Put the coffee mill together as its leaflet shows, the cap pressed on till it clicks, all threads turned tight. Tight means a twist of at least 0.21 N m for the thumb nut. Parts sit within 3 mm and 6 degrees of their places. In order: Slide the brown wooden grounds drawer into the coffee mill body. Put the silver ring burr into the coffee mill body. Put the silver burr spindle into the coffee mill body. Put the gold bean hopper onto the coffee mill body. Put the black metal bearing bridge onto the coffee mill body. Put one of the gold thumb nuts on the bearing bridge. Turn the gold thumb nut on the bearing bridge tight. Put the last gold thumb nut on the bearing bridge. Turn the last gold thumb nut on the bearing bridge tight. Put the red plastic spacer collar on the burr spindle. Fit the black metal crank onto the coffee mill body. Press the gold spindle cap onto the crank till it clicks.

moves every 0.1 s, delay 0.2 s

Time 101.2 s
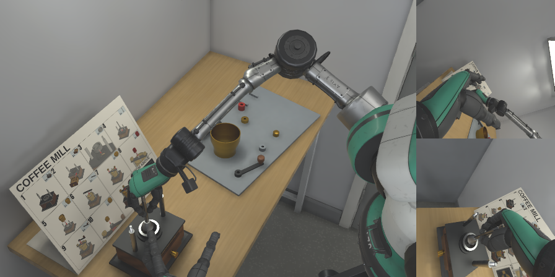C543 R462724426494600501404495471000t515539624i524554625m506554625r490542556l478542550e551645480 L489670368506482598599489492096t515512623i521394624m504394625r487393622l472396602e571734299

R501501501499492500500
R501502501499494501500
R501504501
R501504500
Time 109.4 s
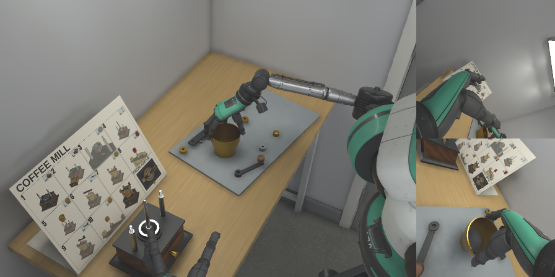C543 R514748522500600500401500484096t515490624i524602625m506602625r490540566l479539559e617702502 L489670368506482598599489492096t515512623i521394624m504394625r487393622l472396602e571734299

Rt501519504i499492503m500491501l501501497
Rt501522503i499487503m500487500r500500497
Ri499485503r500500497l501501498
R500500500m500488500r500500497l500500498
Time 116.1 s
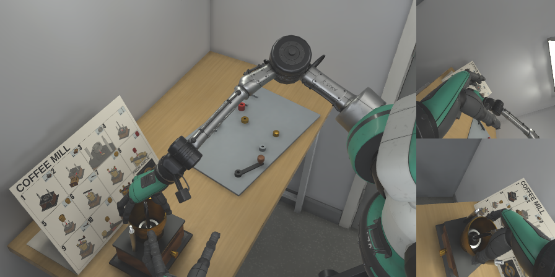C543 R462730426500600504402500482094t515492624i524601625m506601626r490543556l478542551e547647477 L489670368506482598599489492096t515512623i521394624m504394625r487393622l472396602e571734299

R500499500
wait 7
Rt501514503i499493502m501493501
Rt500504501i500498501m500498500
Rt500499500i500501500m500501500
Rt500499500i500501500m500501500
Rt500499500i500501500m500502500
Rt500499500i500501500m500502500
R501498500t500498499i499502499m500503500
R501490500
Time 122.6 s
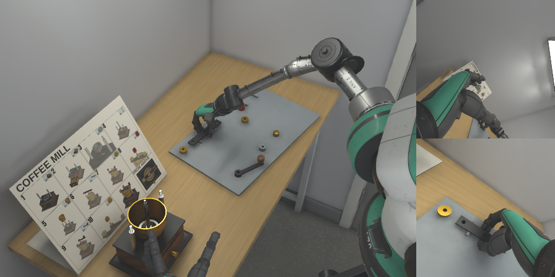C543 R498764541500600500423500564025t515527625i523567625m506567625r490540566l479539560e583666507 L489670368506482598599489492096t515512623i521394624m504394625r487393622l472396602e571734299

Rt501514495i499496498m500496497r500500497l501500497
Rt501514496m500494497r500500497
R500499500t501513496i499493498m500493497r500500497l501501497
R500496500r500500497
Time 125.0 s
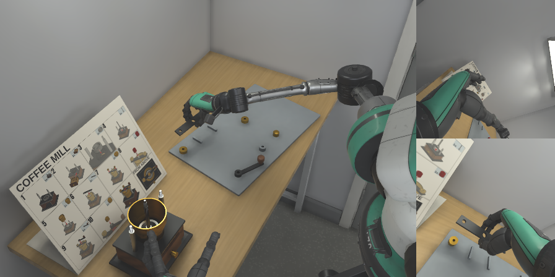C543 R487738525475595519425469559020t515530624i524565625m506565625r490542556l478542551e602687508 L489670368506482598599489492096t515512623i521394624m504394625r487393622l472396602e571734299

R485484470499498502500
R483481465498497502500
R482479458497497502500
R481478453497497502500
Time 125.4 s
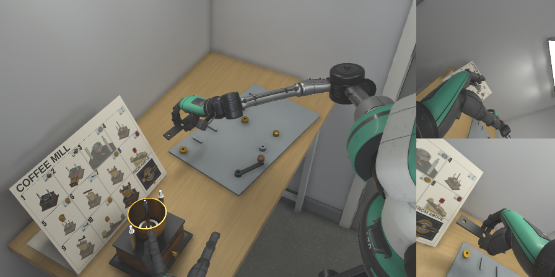C543 R479730512470593519425465556020t515530624i524565625m506565625r490542556l478542551e596688508 L489670368506482598599489492096t515512623i521394624m504394625r487393622l472396602e571734299

R482478452498497502500
R484479452498497501500
R486480452497497501500
R487480451497497501500
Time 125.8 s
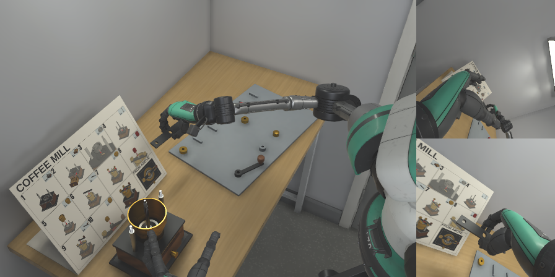C543 R472721493467593514424464554020t515530624i524565625m506565625r490542556l478542551e586701502 L489670368506482598599489492096t515512623i521394624m504394625r487393622l472396602e571734299

R488481450497497501500
R489482449497498500500e466507477
R491484449497498499500
R492484449497497498500
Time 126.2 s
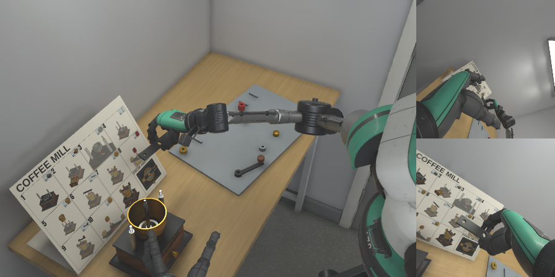C543 R466713472465593509422466552020t515530624i524565625m506565625r490542556l478542551e572707494 L489670368506482598599489492096t515512623i521394624m504394625r487393622l472396602e571734299

R494486448497497497500
R495488447498497496500
R497491446499498494500
R498496449501498491500
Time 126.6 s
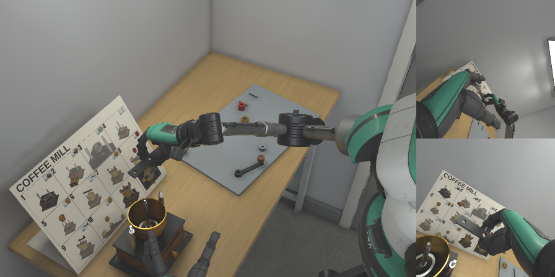C543 R463707451467594504420470551020t515530624i524565625m506565625r490542556l478542551e559709483 L489670368506482598599489492096t515512623i521394624m504394625r487393622l472396602e571734299

R500502455503499490500e474490468
R501511470503499492500e484494479
R501515485503499495500
R501512495
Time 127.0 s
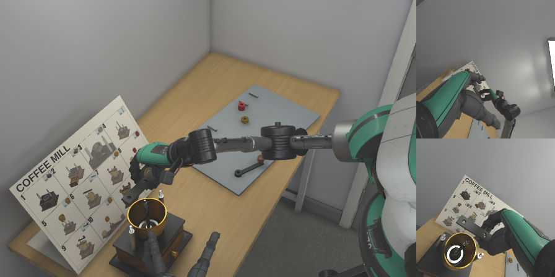C543 R462705430478597505415479549020t515530624i524565625m506565625r490542556l478542551e546707468 L489670368506482598599489492096t515512623i521394624m504394625r487393622l472396602e571734299

R500503499500500499500
hold
hold
hold
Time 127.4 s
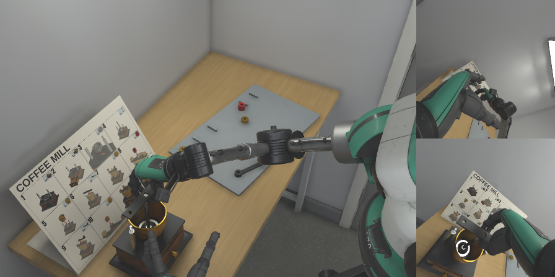C543 R463710426483598507414482548020t515530624i524565625m506565625r490542556l478542551e545707465 L489670368506482598599489492096t515512623i521394624m504394625r487393622l472396602e571734299

R500500498502500501500
R499502497504500501500
R499503497
R499504499
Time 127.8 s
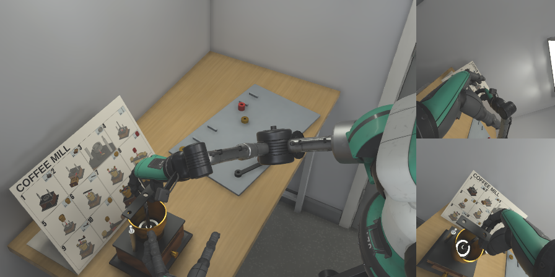C543 R462710426483598508414481548020t515530624i524565625m506565625r490542556l478542551e544707465 L489670368506482598599489492096t515512623i521394624m504394625r487393622l472396602e571734299

R500505500
R501505501
R501505500
R501505500
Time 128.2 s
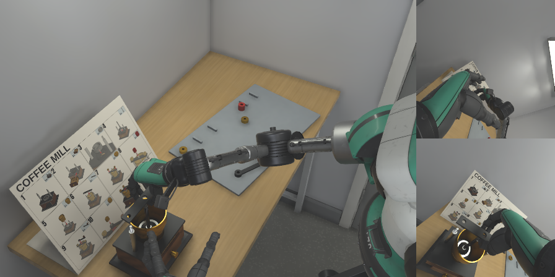C543 R462712425482598511414480547020t515530624i524565625m506565625r490542556l478542551e544707465 L489670368506482598599489492096t515512623i521394624m504394625r487393622l472396602e571734299

R501505500
R501505500
R500505500
R501505500
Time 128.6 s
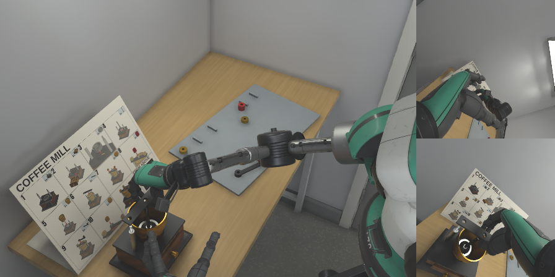C543 R462714425482598510414480547020t515530624i524565625m506565625r490542556l478542551e545708465 L489670368506482598599489492096t515512623i521394624m504394625r487393622l472396602e571734299

R501505500t501512497i499492498m500493497r500501500
R501505499
R500505499
R500505500
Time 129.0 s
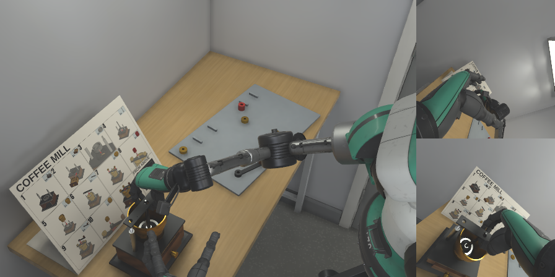C543 R462717425482598511414479547020t515530624i524565625m506565625r490543556l478542551e546710465 L489670368506482598599489492096t515512623i521394624m504394625r487393622l472396602e571734299

R501503500
R501502500
R500501500
R500502500
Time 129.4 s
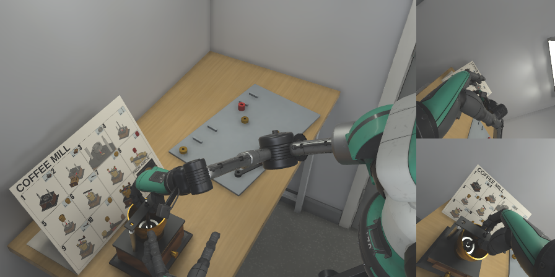C543 R462719425482598510414480547020t515529624i523564625m506564625r490543556l478542551e547711465 L489670368506482598599489492096t515512623i521394624m504394625r487393622l472396602e571734299

R500501501500500499500
R499501501499500498500
R499500501499500498500
R499501501499500498500
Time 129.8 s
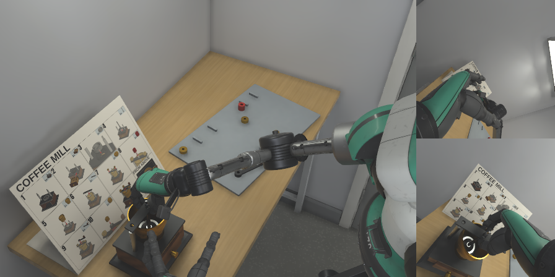C543 R462720425483598510414480547020t515529624i523564625m506564625r490543556l478542551e547711465 L489670368506482598599489492096t515512623i521394624m504394625r487393622l472396602e571734299

R499501501499500497500
R499501500498500497500
R500502500497500496500
R500504500497500495500
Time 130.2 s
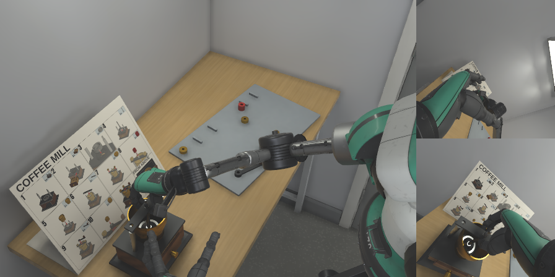C543 R462721426486599509414483548020t515529624i523564625m506564625r490543556l478542551e547711465 L489670368506482598599489492096t515512623i521394624m504394625r487393622l472396602e571734299

R499505501496500494500
R499505500496500494500
R500505500498500496500
R500505500
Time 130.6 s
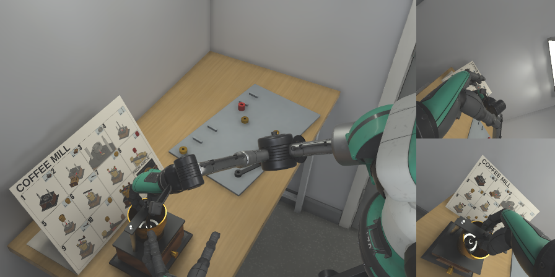C543 R462723426494600504413492548020t515530624i524564625m506564625r490543556l478542551e546710464 L489670368506482598599489492096t515512623i521394624m504394625r487393622l472396602e571734299

R501506501
R501505500500500500500
hold
hold
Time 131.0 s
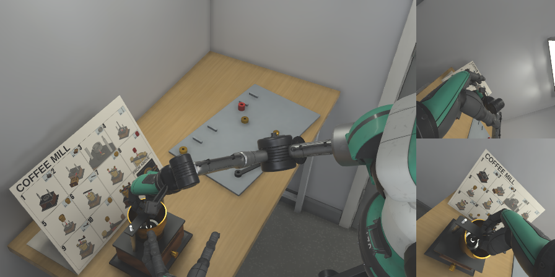C543 R462725426497600503412496548020t515530624i524564625m506564625r490543556l478542551e546711463 L489670368506482598599489492096t515512623i521394624m504394625r487393622l472396602e571734299

hold
R500500500t501507498i499497499m500497499
Rt500499500i500499500m500499500
Ri500501500m500501500
Rt500499500i500502500m500502500
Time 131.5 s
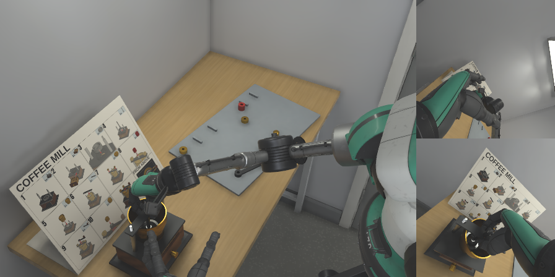C543 R462726426497600502412496548020t515529624i523564625m506564625r490543556l478542551e546711463 L489670368506482598599489492096t515512623i521394624m504394625r487393622l472396602e571734299

Rt500498500i500502500m500502500
Rt500497500i500503500m500503500
Rt500495500i500505500m500504500r500498503l500499503
Rm500504500r500497504
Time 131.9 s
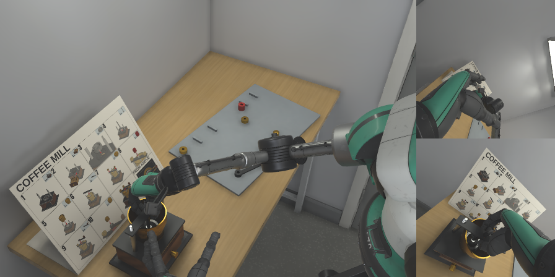C543 R462726426497600502412496548025t515527624i523566625m506566625r490543556l478542551e546711463 L489670368506482598599489492096t515512623i521394624m504394625r487393622l472396602e571734299

Rr500498507l501498506
Rl500499504
R501494500t500495500i500505500m500505500r500500504l500500503
R502483501499500502500r500500502l500500502
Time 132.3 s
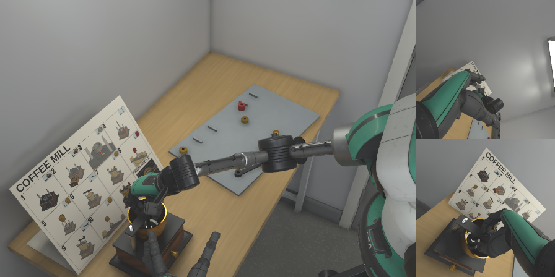C543 R462726426497600503412496548033t515523624i523571625m506571625r490540562l479540555e546711463 L489670368506482598599489492096t515512623i521394624m504394625r487393622l472396602e571734299

R506471507499499506500r500500502e503493513
R513463519499498512500r500500502
R519462530499497515500l501500501
R523466538500497515500
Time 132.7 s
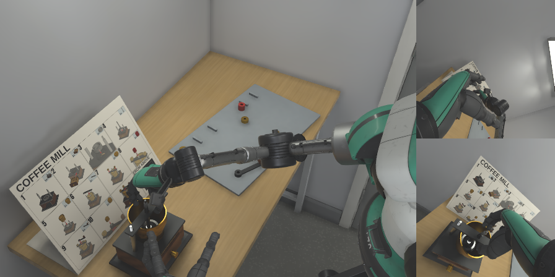C543 R462720427494600502412494548042t515518624i523575625m506575625r490540565l478540558e546710465 L488670368506482598599489492096t515512623i521394624m504394625r487393622l472396602e571734299

R525470542502497511500l500500501
R526475545503497508500
R526480546504498505500
R526484548504498503500e540484538
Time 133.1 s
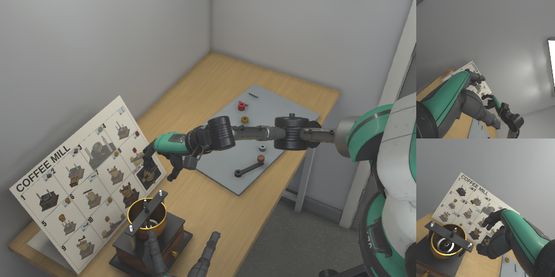C543 R472704443472596502414474543043t515518624i523576625m506575625r490540566l479540559e557709481 L489670368506482598599489492096t515512623i521394624m504394625r487393622l472396602e571734299

R526488549505498501500
R527491550505498500500
R527494548505498499500e552477528
R526497546505498498500e546495514
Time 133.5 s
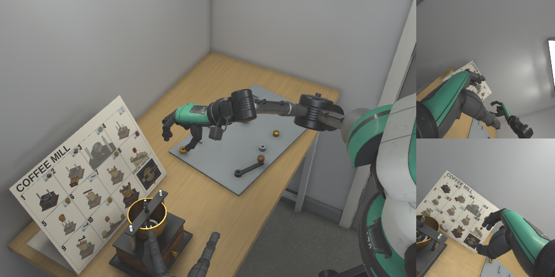C543 R482698464468594507414468539043t515518624i523576625m506575625r490540566l478540559e574704497 L489670368506482598599489492096t515512623i521394624m504394625r487393622l472396602e571734299

R525501546505498498500e538516500
R526505549505498498500
R527510550505499497500
R527513551506499496500
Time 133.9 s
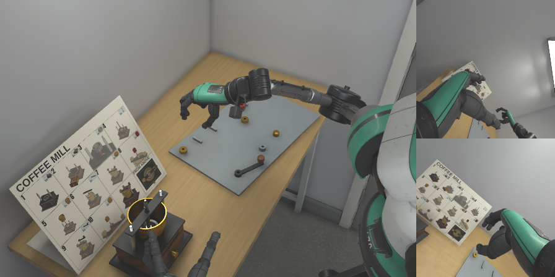C543 R493697483469594512412467533043t515518624i523576625m506575625r490540566l478540559e594701503 L489670368506482598599489492096t515512623i521394624m504394625r487393622l472396602e571734299

R527515550505499496500
R526518549505499497500
R526521547504499497500
R525523547504499496500
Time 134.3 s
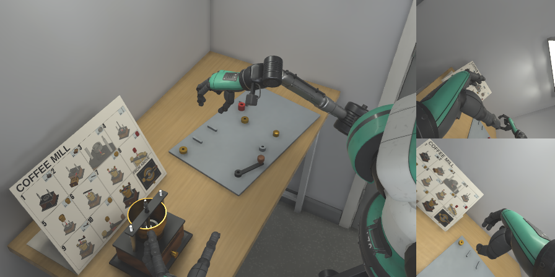C543 R504702504472594518410468529043t515518624i523576625m506575625r490540566l478540559e606713498 L489670368506482598599489492096t515512623i521394624m504394625r487393622l472396602e571734299

R524525545504498496500
R523527544503498496500
R523529543502498495500
R523531542502498495500
